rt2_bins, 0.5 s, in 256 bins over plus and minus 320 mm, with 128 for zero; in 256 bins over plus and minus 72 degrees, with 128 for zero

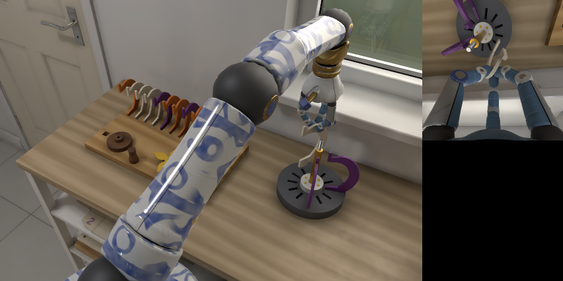R 664 -88 196, 0 -4 -100, 59 81 -3, 1, tips 0 -11 146, 6 5 145, -5 6 145. Base. Camera -81 -254 816, 62 39 -68, 52 -85 -2

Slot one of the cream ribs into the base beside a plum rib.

0 130 102 122 127 128 114 230 128 128 128 128 128 128 128 128 128 128 128 128
